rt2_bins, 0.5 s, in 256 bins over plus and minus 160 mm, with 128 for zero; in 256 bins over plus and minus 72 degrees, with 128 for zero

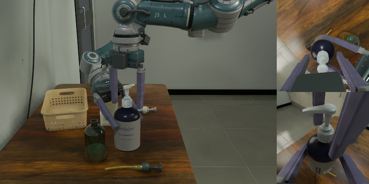R 391 -9 154, 12 84 -53, 99 -14 0, 70. L 390 -8 212, 0 0 -100, 28 -96 0, 66. Camera 838 476 482, -67 -66 -35, -70 71 0

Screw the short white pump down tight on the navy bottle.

0 128 128 128 128 128 128 63 128 128 128 128 128 126 245
